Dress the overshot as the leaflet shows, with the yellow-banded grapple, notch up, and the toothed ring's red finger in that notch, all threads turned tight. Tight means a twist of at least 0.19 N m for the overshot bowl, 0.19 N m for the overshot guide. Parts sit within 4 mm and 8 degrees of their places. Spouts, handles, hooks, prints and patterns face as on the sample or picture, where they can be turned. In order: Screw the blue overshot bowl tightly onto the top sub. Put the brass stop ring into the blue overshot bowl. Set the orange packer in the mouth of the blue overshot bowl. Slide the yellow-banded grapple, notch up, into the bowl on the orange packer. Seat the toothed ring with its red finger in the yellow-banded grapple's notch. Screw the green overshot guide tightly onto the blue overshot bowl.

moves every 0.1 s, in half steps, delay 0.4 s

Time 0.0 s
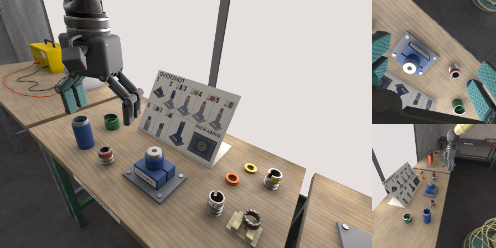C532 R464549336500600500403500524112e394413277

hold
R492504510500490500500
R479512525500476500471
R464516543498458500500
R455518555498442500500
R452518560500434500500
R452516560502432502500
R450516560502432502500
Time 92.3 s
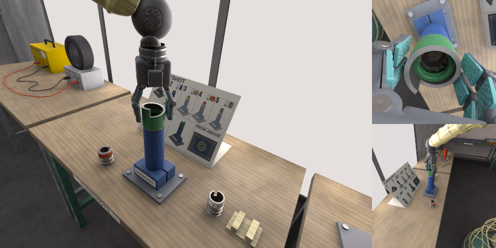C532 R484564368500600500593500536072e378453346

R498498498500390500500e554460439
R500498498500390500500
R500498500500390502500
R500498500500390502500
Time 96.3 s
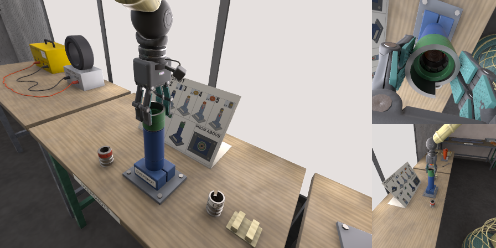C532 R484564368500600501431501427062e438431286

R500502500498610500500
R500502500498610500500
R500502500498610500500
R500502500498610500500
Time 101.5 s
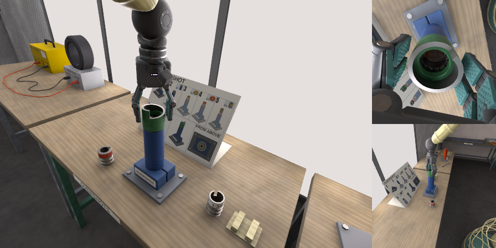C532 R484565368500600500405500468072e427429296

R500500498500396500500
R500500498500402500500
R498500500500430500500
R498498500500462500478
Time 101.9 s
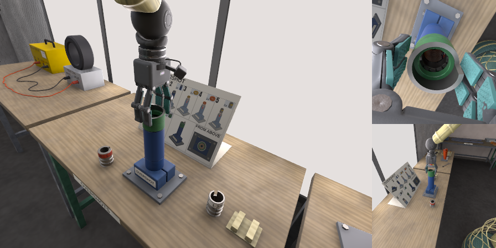C532 R484565368500600500456500410072e443433282

R496498501500486500500
hold
hold
R500500500500508500500
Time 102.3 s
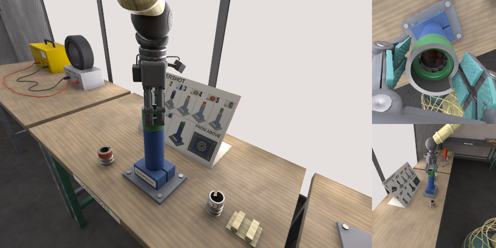C532 R484565368500600500523500403072e456440272

R500500500500544500500
R498500500500586500500
R498500500500606500500
R498500500500608498500
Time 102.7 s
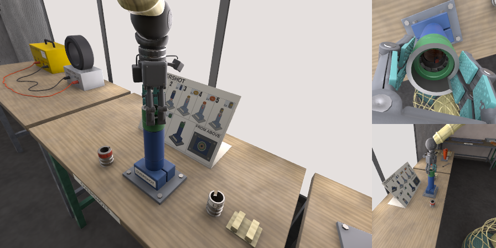C532 R484565368500600500529500404063e457441271

R500500500498606498500
R500500500498606498500e417474571
R500500500498608498500
R500500500498608498500
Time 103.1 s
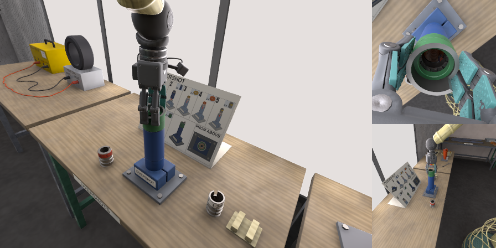C532 R484565368499600501476500403062e448435278

R500500500498606498500
R500502500498606500500
R500502500498606500500
R500502500498606500500
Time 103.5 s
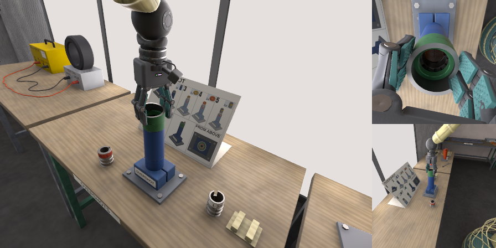C532 R484565368500600501413500450062e432430291

R500502500498608500500e424518576
R500502500498608498500
R498502500498606498500
R500502500498606498500
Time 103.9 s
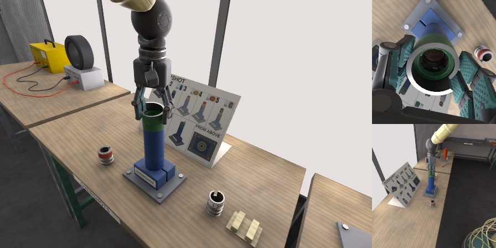C532 R484565368500600501404500528062e417429305

R500502500496606499500
R500502500496608499500
R500502500496608499500
R500502500498608500500e441554570
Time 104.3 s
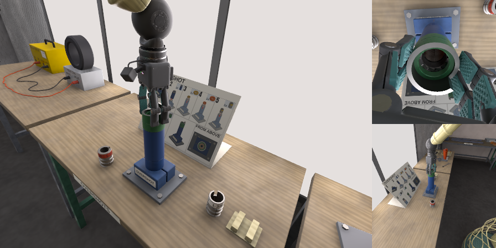C532 R484565368500600501454499589062e402433320

R500502500498612500500
R500502500498614498500
R500502500498614500500
R498502502500614500500
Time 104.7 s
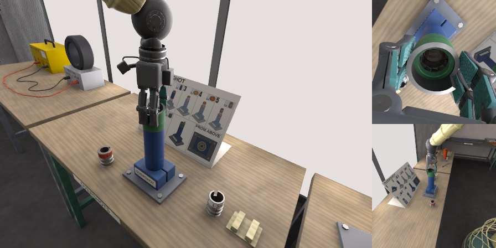C532 R484565368500600500531500595063e389441334

R500504500500616500500e464558549
R500504500500608498500
R500504500500578498500
R500504500500544500500
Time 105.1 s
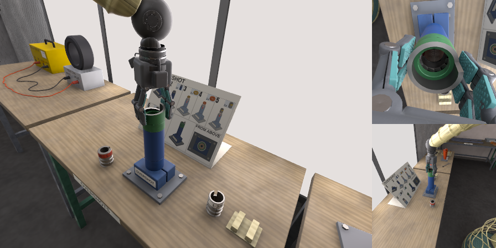C532 R484565368499600500593501535063e378455348

R500502500500522500500
hold
hold
R500502500500508500514
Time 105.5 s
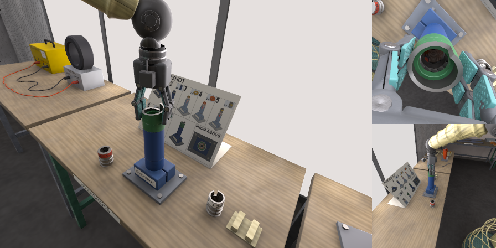C532 R484565368500600500597500476063e373462354

hold
hold
hold
R500496498500502500523
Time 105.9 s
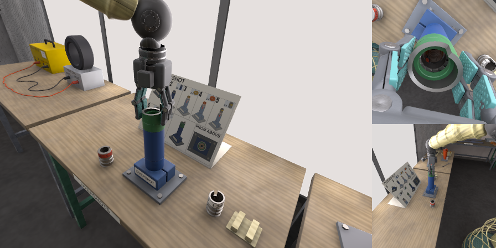C532 R484565368500600500595500470063e373463354

R500484498
R500466498500498500500e492492493
R498442498500490500500e489480486
R498426500500482500500e489468478
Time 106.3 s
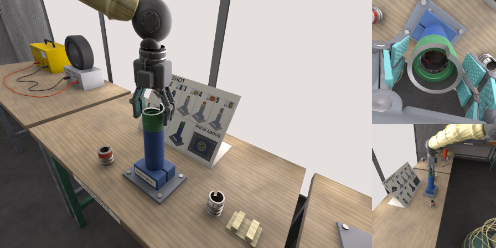C532 R484565368500600500594500467077e373463355

R498418500500474500500e492460471
R500422500500470500500e495462468
R500438500500476500500
R500460500500484500500
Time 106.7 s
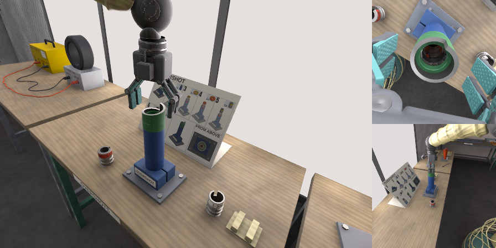C532 R484559368500600500595500469100e371461353

R500480500
R500494500500496500500
hold
hold
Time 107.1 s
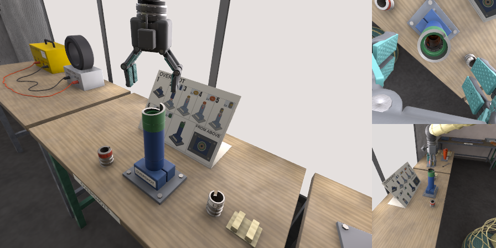C532 R484542368501600500599499488100e369453347

hold
hold
hold
hold
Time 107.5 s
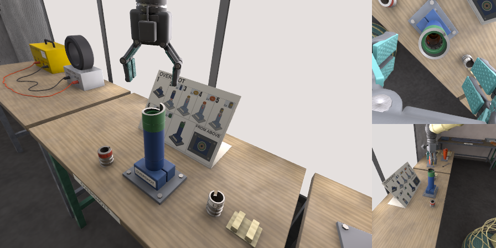C532 R484540368500600500600500492100e369452345

hold
hold
hold
hold
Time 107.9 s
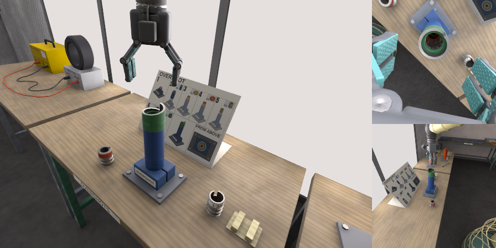C532 R484540368500600500600500492100e369452345

hold
hold
hold
hold
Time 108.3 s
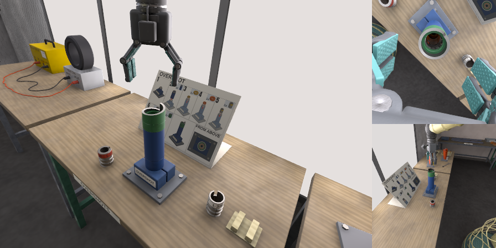C532 R484540368500600500600500492100e369452345

done
